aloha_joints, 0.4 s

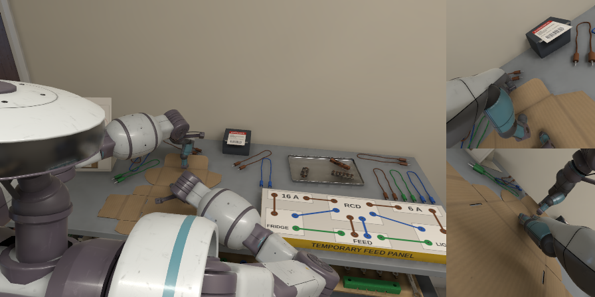R joints 65 32 -59 103 16 -70 43, 761 -57 830, 17 -11 -98, 95 27 14, 36, tips 73 128 91, 38 178 118, 6 190 125. L joints 96 12 -80 54 50 -64 49, 963 -6 885, -10 -1 -100, -99 -4 10, 34, tips 24 -23 136, 24 -98 139, 9 -55 94. Torso joints 482. Base. Camera -223 -279 1711, 85 9 -53, 12 -99 3
[1.676, 0.206, -1.389, 0.935, 0.870, -1.112, 0.864, 0.28, 0.024, -0.023, 0.136, 0.024, -0.098, 0.139, 0.009, -0.055, 0.094, 1.139, 0.557, -1.038, 1.797, 0.280, -1.228, 0.745, 0.30, 0.073, 0.128, 0.091, 0.038, 0.178, 0.118, 0.006, 0.190, 0.125, 0.482, 0.000, 0.000, 0.000]

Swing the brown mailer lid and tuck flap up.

[1.698, 0.231, -1.358, 1.004, 0.991, -1.273, 0.834, 0.24, 0.024, -0.022, 0.136, 0.024, -0.090, 0.136, 0.008, -0.054, 0.093, 1.167, 0.535, -1.044, 1.743, 0.366, -1.278, 0.703, 0.18, 0.072, 0.128, 0.092, 0.038, 0.170, 0.127, 0.006, 0.180, 0.135, 0.481, 0.000, 0.000, 0.000]
